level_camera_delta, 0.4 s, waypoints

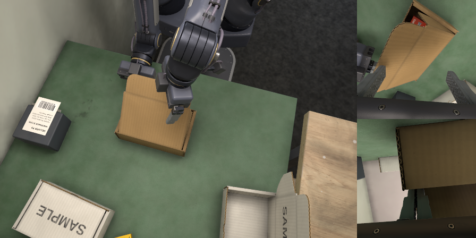R -152 740 338, -27 18 -95, 96 -1 -27, 2. L -25 611 283, -25 97 -4, 17 1 -99, 100. Base. Camera 1629, 1 93 35, 100 -1 0

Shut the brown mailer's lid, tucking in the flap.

R500503498501500499498 L502533511500501500500 B500500500
